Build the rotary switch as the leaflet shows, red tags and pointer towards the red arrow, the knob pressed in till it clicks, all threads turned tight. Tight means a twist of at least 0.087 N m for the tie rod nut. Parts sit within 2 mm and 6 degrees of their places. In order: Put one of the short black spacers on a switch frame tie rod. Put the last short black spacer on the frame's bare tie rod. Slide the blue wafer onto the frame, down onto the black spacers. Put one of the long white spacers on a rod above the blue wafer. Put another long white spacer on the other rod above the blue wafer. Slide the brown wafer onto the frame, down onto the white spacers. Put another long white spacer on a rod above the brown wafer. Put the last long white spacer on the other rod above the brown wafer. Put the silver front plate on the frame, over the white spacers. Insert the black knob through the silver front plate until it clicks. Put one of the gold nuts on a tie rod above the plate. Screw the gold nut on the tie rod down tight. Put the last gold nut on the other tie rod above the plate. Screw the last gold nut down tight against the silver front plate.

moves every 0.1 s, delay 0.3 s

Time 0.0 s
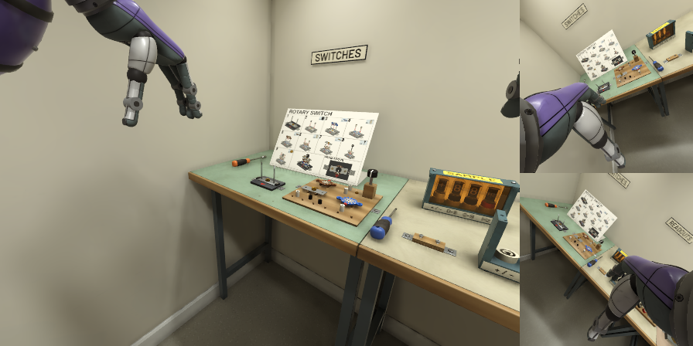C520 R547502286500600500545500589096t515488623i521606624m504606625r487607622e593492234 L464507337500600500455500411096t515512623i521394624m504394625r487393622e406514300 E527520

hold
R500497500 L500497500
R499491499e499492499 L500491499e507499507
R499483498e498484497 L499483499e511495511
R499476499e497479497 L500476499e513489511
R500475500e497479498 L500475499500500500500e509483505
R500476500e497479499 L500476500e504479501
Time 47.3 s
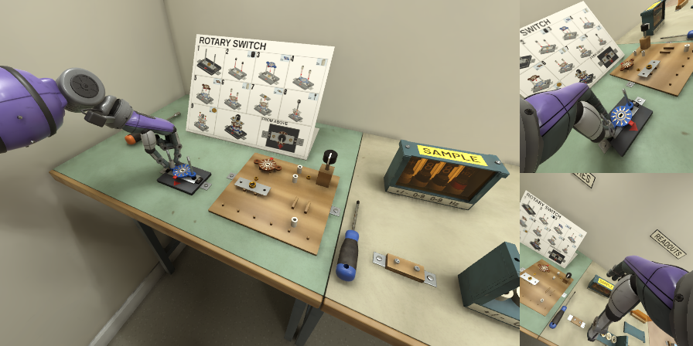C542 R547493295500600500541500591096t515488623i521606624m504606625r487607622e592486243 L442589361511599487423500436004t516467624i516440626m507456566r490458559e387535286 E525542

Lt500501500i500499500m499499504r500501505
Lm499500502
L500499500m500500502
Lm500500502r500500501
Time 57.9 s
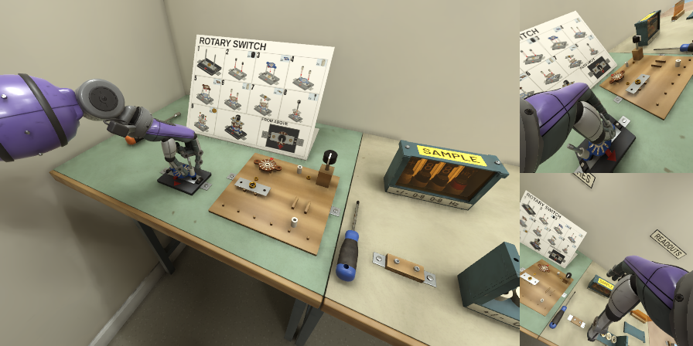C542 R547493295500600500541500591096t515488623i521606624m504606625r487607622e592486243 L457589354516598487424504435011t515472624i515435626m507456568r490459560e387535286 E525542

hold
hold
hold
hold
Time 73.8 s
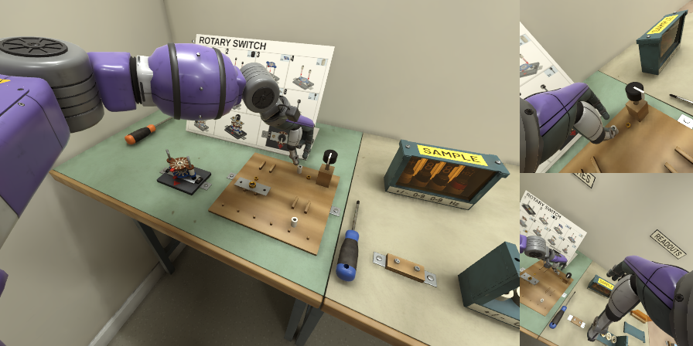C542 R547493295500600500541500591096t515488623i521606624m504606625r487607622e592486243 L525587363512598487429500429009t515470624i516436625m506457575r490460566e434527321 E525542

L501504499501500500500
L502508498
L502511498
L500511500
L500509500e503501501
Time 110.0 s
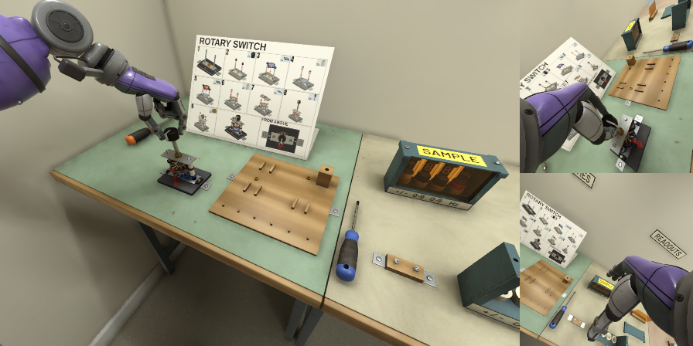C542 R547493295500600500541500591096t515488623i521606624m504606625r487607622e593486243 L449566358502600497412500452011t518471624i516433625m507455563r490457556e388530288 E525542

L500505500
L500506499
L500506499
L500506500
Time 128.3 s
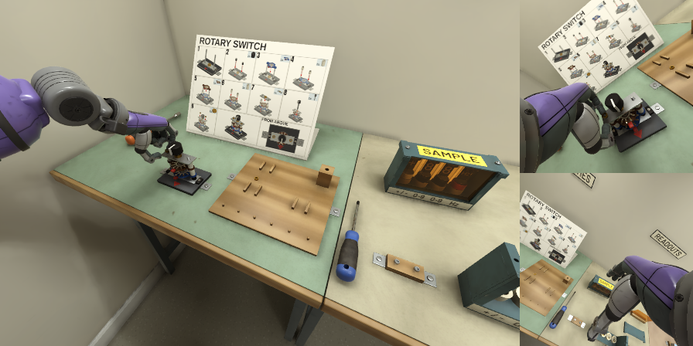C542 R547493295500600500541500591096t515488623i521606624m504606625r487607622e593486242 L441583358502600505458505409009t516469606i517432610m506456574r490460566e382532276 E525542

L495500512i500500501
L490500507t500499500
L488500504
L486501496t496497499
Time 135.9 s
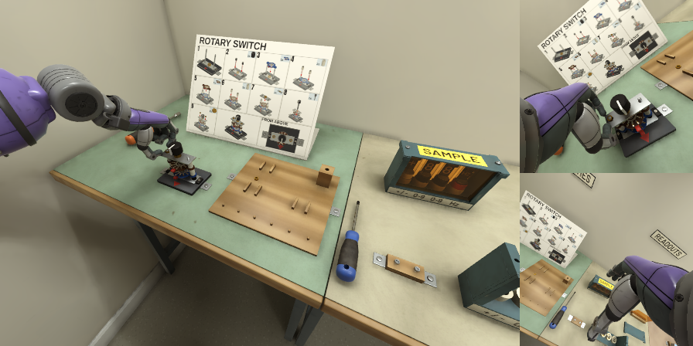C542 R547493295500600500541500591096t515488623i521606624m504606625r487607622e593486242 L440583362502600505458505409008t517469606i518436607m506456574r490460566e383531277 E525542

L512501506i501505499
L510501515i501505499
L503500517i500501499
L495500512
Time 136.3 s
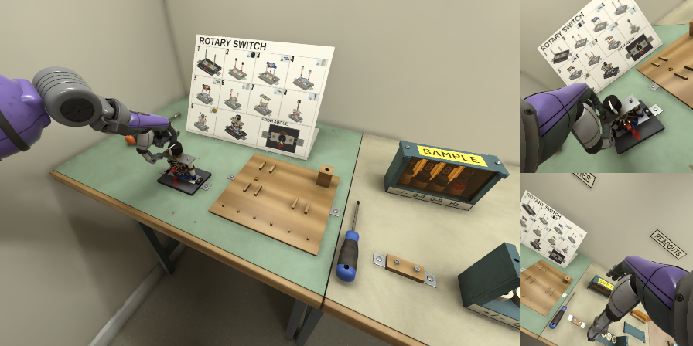C542 R547493295500600500541500591096t515488623i521606624m504606625r487607622e592486242 L442583358502600505458506409009t517469606i517434608m506456574r490460566e382531277 E525542

L490500507i500499500
L487501504
L487501496t496497499
Re500500500 L489501487t496497499e492501483
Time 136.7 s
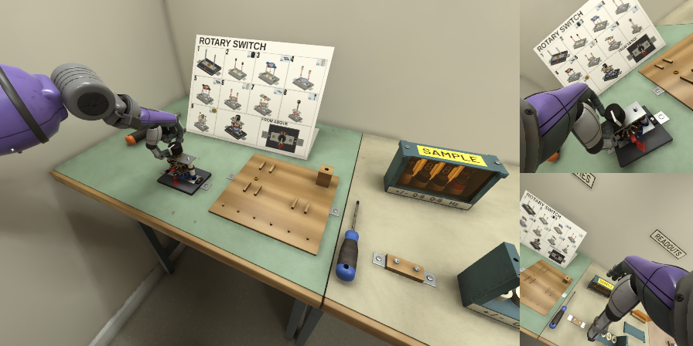C542 R547493295500600500541500591096t515488623i521606624m504606625r487607622e592486243 L444583363502600505458505409009t520471607i518437607m506456574r490460566e384532282 E525542

L497500483
L505499487
L510501493t501501500
L513502497
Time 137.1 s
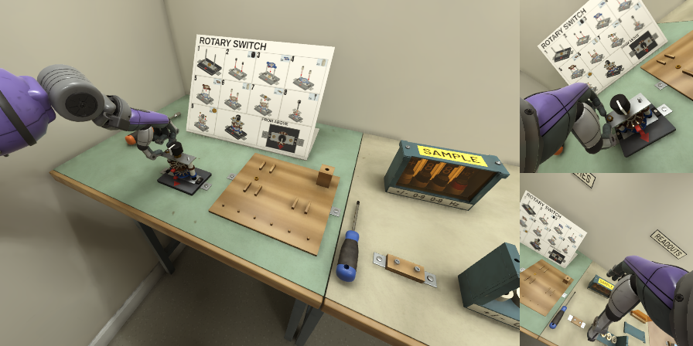C542 R547493295500600500541500591096t515488623i521606624m504606625r487607622e593486242 L439583361502600505458505409007t517469606i518437607m506456574r490460566e382532277 E525542

L511502506i500505499
L509501515i500504499
L502500517i500501500
L495500512
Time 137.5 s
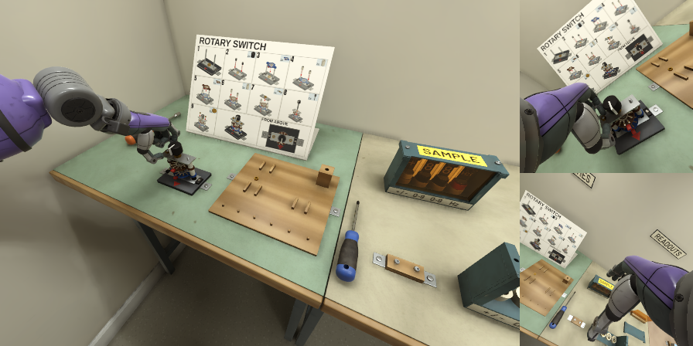C542 R547493295500600500541500591096t515488623i521606624m504606625r487607622e592486242 L442583358502600505458506409009t517469606i518434608m506456574r490460566e382532277 E525542

L490500507i500499500
L488500505
L489501500t495498499
L492501495t495497499
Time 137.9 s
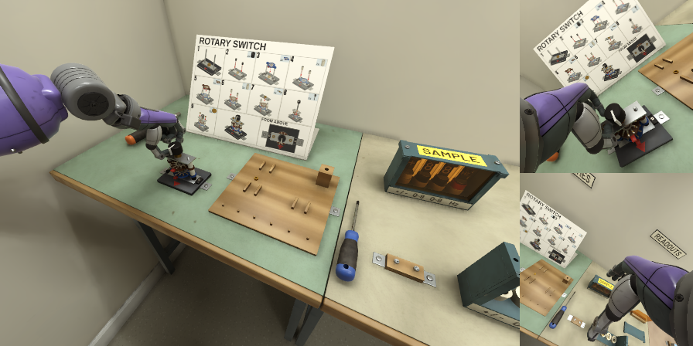C542 R547493295500600500541500591096t515488623i521606624m504606625r487607622e592486243 L444583363502600505458505409009t521471606i518437608m506456574r490460566e384532282 E525542

hold
hold
L500500499
Lt501501500
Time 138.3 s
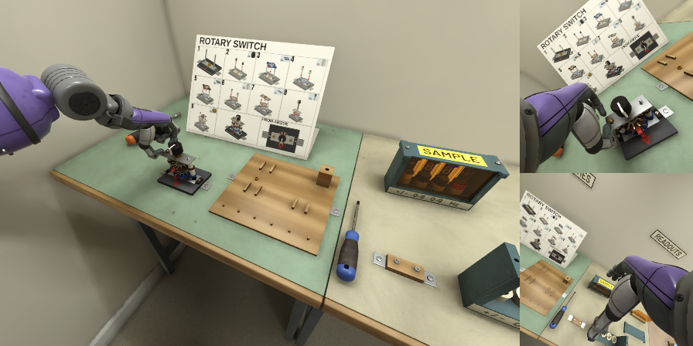C542 R547493295500600500541500591096t515488623i521606624m504606625r487607622e593486242 L440583363502600505458505409008t517470606i518436608m506456574r490460566e383532279 E525542

L499500499
L498500495
L497500491
L500500490
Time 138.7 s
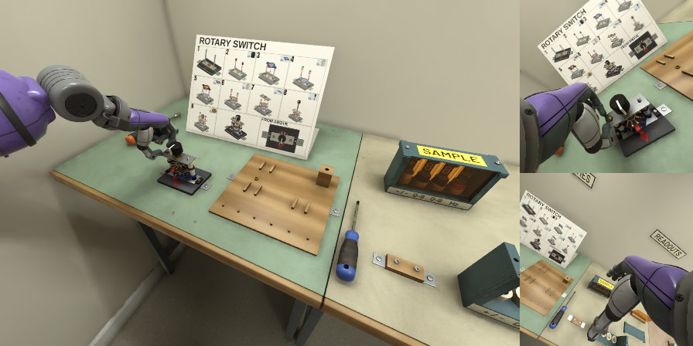C542 R547493295500600500541500591096t515488623i521606624m504606625r487607622e593486243 L440583362502600505458505409007t517469606i518436608m506456574r490460566e383532278 E525542

L506500491499500500500
L510501493
L513501496i501504499
L512502506i501505499
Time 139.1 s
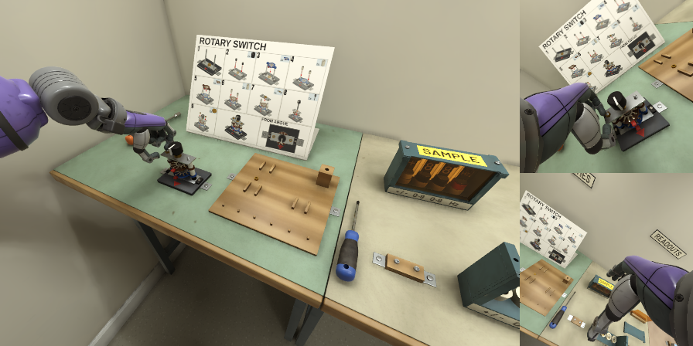C542 R547493295500600500541500591096t515488623i521606624m504606625r487607622e593486243 L439583359502600505458506409009t517470606i517434608m506456574r490460566e382532276 E525542

L509501515500500500500i500505498
L502500517i500501499
L495500512
L490500507i500499501
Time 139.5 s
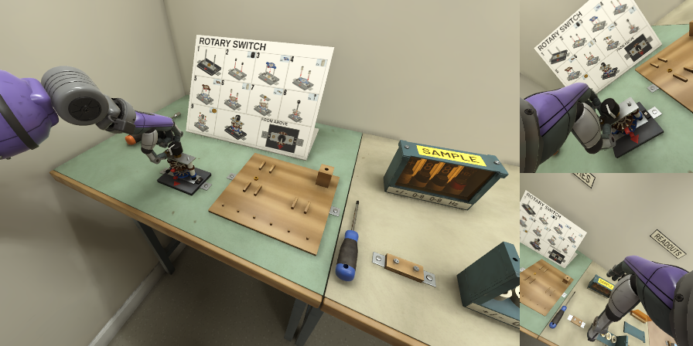C542 R547493295500600500541500591096t515488623i521606624m504606625r487607622e592486243 L444583360502600504458505409008t517470606i518436608m506456574r490460566e383532279 E525542

L488501504t497498500
L487501496t496497499
L490501487t496497499
L497500483
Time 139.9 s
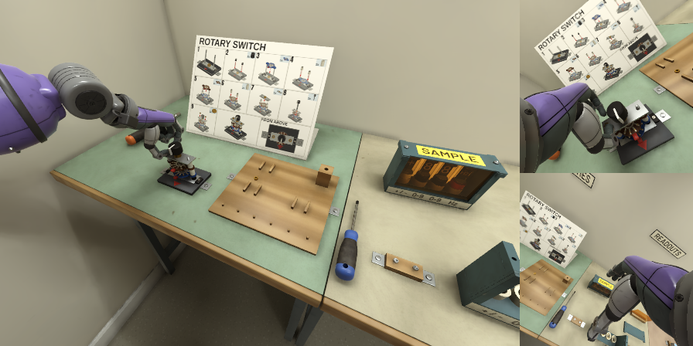C542 R547493295500600500541500591096t515488623i521606624m504606625r487607622e592486243 L443583364502600504458505409010t521472607i518437607m506456574r490460566e384532282 E525542

L505500487t500499500
L510501493t501501500
L512501497i501504498
L511502505i501505498
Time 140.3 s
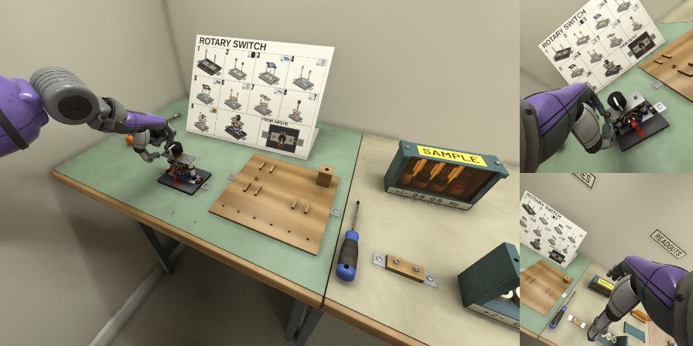C542 R547493295500600500541500591096t515488623i521606624m504606625r487607622e593486243 L439583359502600505458505409009t516469606i517433609m506456574r490460566e382532276 E525542

L509501515i500505498
L503500517i500502500
L496500513i500500501
L490500507t500499500
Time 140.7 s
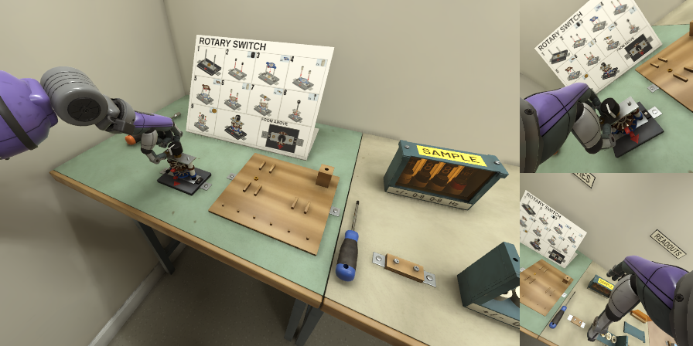C542 R547493295500600500541500591096t515488623i521606624m504606625r487607622e592486243 L443583359502600504458505409009t517470606i518436608m506456574r490460566e383532278 E525542

L487501504t497498500i500499500
L486501495t495497499
L489501487
L497500484t498498499
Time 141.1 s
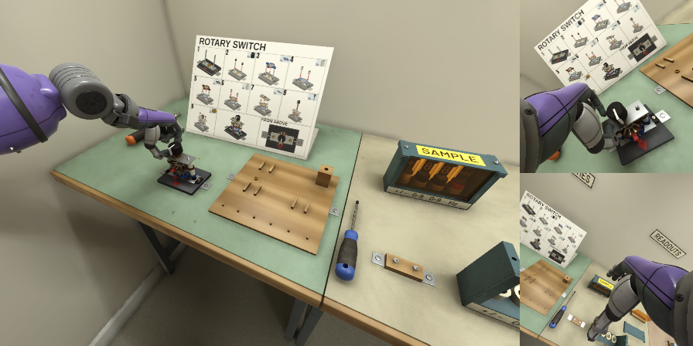C542 R547493295500600500541500591096t515488623i521606624m504606625r487607622e592486243 L442583364502600504458505409010t521472607i518437608m506456574r490460566e384532282 E525542

L505500487t499500500
L510500493t501501500
L513501496i501504498
L511502506i501505498
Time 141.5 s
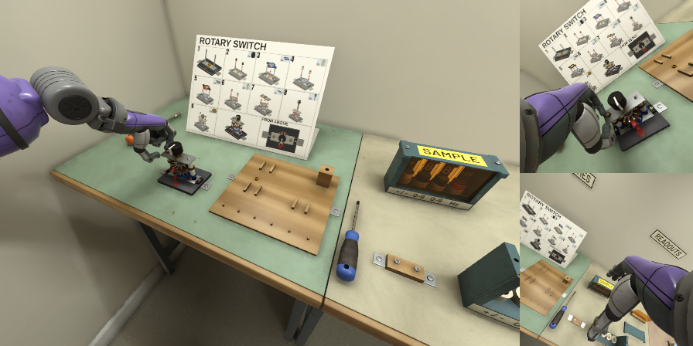C542 R547493295500600500541500591096t515488623i521606624m504606625r487607622e593486243 L439583359502600505459505409008t516469606i517434609m506456574r490460566e382531276 E525542

L509501515i501505498
L502500517i500501500
L496500513
L490500507
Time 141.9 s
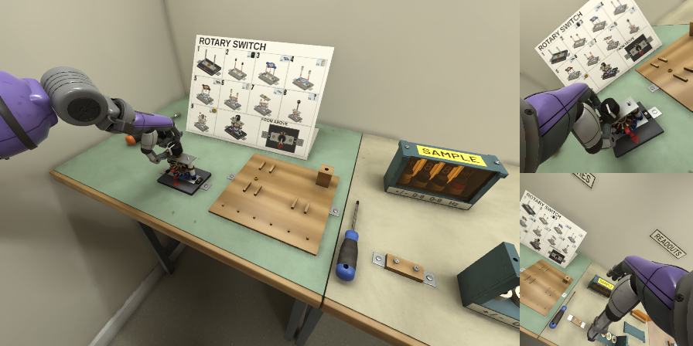C542 R547493295500600500541500591096t515488623i521606624m504606625r487607622e592486243 L443583359502600504458505409008t517470606i518436607m506456574r490460566e383531278 E525542

L488501504
L486501496t495497499
L487501487t494497499e491501483
Re500502501 L496501484t496498499e493502486
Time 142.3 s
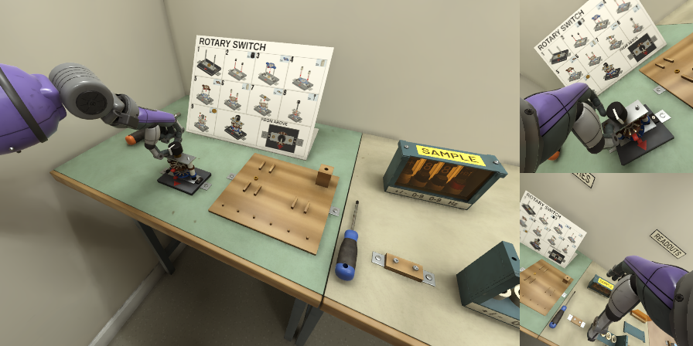C542 R547493295500600500541500591096t515488623i521606624m504606625r487607622e592486243 L442583364502600504458505409010t522472607i518437607m506456574r490460566e384532282 E525542

L505499487t499499500
L511499493t501500500
L513501497t502501500
L514501505i501505498
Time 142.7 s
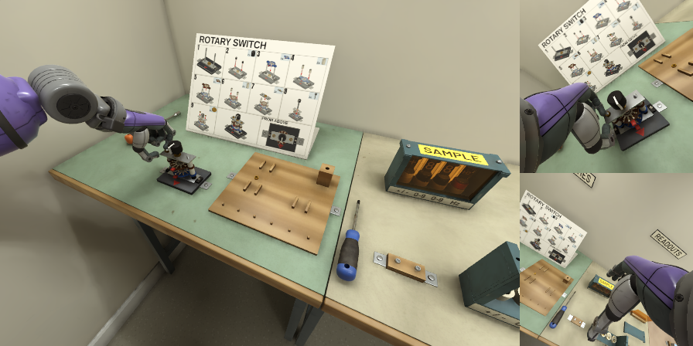C542 R547493295500600500541500591096t515488623i521606624m504606625r487607622e592486243 L439583359502600505458505409008t516469606i518436608m506456574r490460566e382531276 E525542

L510501515i501505498
L503500517i500502500
L495500512i500500501
L490500507i500499501
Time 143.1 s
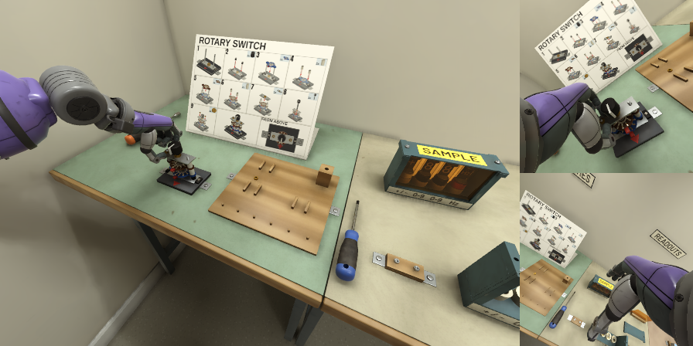C542 R547493295500600500541500591096t515488623i521606624m504606625r487607622e592486243 L443583360502600504458505409008t517469606i518436608m506456574r490460566e382532278 E525542

L487501504t496498500i500499500
L485501495
L485501487t492497499
L496501485
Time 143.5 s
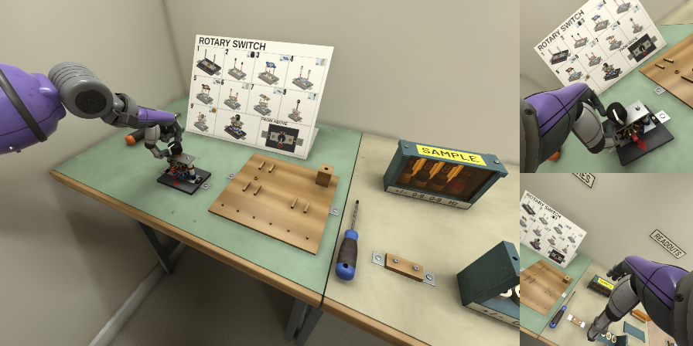C542 R547493295500600500541500591096t515488623i521606624m504606625r487607622e592486243 L443583364503600504458505409010t523471607i518437608m506456574r490460566e384532282 E525542

L505500488t499500500
L511500493t501501500
L515501495
L515501500i501505498
